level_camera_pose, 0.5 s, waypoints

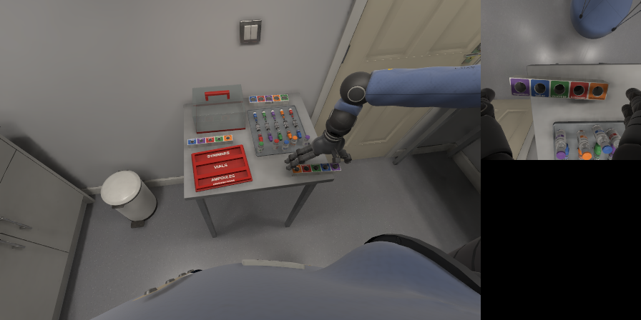R 305 770 469, -1 100 -1, -100 -1 -7, 152, tips 0 -119 157, 15 118 160, -15 119 160. Base. Head -8 57. Camera 1672, 0 84 54, 100 0 0
R576692367499600499400499493152t500500500i500500500m500500500 B500500500 E500500

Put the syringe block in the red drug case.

R577696367500600499400500493152i500501500 E500499
